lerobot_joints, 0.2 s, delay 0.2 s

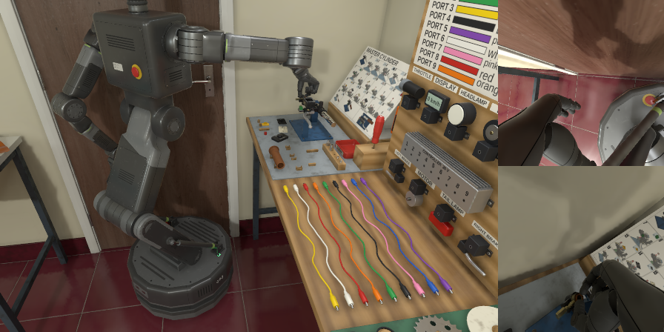R joints 82 50 -101 83 53 -51 64, 584 -334 939, -2 0 -100, 97 -24 -1, 3, tips 18 34 106, 18 58 108, 7 44 67, -10 42 60, -21 41 54. L joints -44 6 1 77 3 -39 89, -70 257 531, -11 -55 -83, 5 -84 54, 96, tips 15 12 123, 21 -106 124, 4 -106 125, -13 -107 122, -28 -104 102. Torso joints 383. Base. Camera -740 -973 1484, 68 50 -54, 59 -81 0
{"right_j1.pos": 82.2, "right_j2.pos": 50.3, "right_j3.pos": -101.5, "right_j4.pos": 82.5, "right_j5.pos": 53.2, "right_j6.pos": -51.1, "right_j7.pos": 63.9, "right_grip.pos": 3, "right_thumb_x.pos": 17.7, "right_thumb_y.pos": 33.8, "right_thumb_z.pos": 106.2, "right_index_x.pos": 18.3, "right_index_y.pos": 58.3, "right_index_z.pos": 107.6, "right_middle_x.pos": 6.7, "right_middle_y.pos": 44.3, "right_middle_z.pos": 67.4, "right_ring_x.pos": -9.8, "right_ring_y.pos": 41.7, "right_ring_z.pos": 60.2, "right_little_x.pos": -21.2, "right_little_y.pos": 40.5, "right_little_z.pos": 54.0, "left_j1.pos": -44.3, "left_j2.pos": 6.4, "left_j3.pos": 1.4, "left_j4.pos": 76.5, "left_j5.pos": 3.4, "left_j6.pos": -39.2, "left_j7.pos": 89.3, "left_grip.pos": 100, "left_thumb_x.pos": 15.1, "left_thumb_y.pos": 12.0, "left_thumb_z.pos": 123.1, "left_index_x.pos": 21.1, "left_index_y.pos": -105.7, "left_index_z.pos": 124.2, "left_middle_x.pos": 4.0, "left_middle_y.pos": -106.2, "left_middle_z.pos": 125.3, "left_ring_x.pos": -12.5, "left_ring_y.pos": -106.9, "left_ring_z.pos": 121.5, "left_little_x.pos": -28.1, "left_little_y.pos": -104.4, "left_little_z.pos": 102.2, "t1.pos": 383.0, "forward.pos": 0.0, "left.pos": 0.0, "turn_left.pos": 0.0}

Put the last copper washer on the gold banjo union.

{"right_j1.pos": 82.2, "right_j2.pos": 50.3, "right_j3.pos": -101.5, "right_j4.pos": 82.5, "right_j5.pos": 53.2, "right_j6.pos": -51.1, "right_j7.pos": 63.9, "right_grip.pos": 6, "right_thumb_x.pos": 17.7, "right_thumb_y.pos": 31.4, "right_thumb_z.pos": 106.7, "right_index_x.pos": 18.4, "right_index_y.pos": 60.9, "right_index_z.pos": 107.6, "right_middle_x.pos": 6.7, "right_middle_y.pos": 44.3, "right_middle_z.pos": 67.0, "right_ring_x.pos": -9.9, "right_ring_y.pos": 41.7, "right_ring_z.pos": 60.4, "right_little_x.pos": -20.8, "right_little_y.pos": 40.5, "right_little_z.pos": 53.5, "left_j1.pos": -44.3, "left_j2.pos": 6.4, "left_j3.pos": 1.4, "left_j4.pos": 76.5, "left_j5.pos": 3.4, "left_j6.pos": -39.2, "left_j7.pos": 89.3, "left_grip.pos": 100, "left_thumb_x.pos": 15.1, "left_thumb_y.pos": 12.0, "left_thumb_z.pos": 123.1, "left_index_x.pos": 21.1, "left_index_y.pos": -105.7, "left_index_z.pos": 124.2, "left_middle_x.pos": 4.0, "left_middle_y.pos": -106.2, "left_middle_z.pos": 125.3, "left_ring_x.pos": -12.5, "left_ring_y.pos": -106.9, "left_ring_z.pos": 121.5, "left_little_x.pos": -28.1, "left_little_y.pos": -104.4, "left_little_z.pos": 102.2, "t1.pos": 383.0, "forward.pos": -0.1, "left.pos": 0.1, "turn_left.pos": 0.0}
